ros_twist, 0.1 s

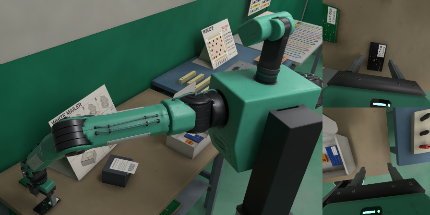R 624 -311 140, 12 6 -99, 51 -86 1, 67. L 338 720 44, 11 -14 -98, -80 -60 0, 76. Base. Camera -763 811 1152, 76 -39 -52, -41 -91 9

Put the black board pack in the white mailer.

right_twist: {linear: {x: -0.003, y: -0.001, z: 0.002}, angular: {x: 0.00, y: 0.00, z: 0.00}}
right_gripper: {position: 0.067}
left_twist: {linear: {x: -0.005, y: 0.000, z: -0.075}, angular: {x: 0.00, y: 0.00, z: 0.00}}
left_gripper: {position: 0.076}
cmd_vel: {linear: {x: 0.000, y: 0.000}, angular: {z: 0.00}}
